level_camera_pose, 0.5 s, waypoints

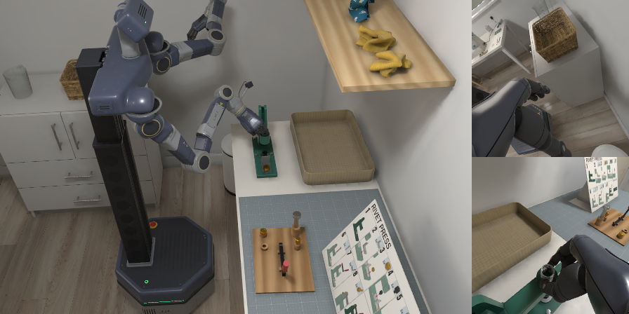R 82 1188 1541, 44 85 29, 54 0 -84, 10, tips 14 29 124, 15 63 125, 6 46 63, -10 43 55, -22 41 51. L -212 1072 2180, 5 99 13, 97 -7 22, 96, tips 15 12 123, 21 -106 124, 4 -106 125, -13 -107 122, -28 -104 102. Base. Camera 1359, -2 65 76, 100 3 0
R520797635544585529554500416010t500500500i500500500m500500500r500500500l500500500 L447768795505599513597493522096t500500500i500500500m500500500r500500500l500500500 B500500500

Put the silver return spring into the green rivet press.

R520797634544585529555501416000t502510497i502489497m500499501
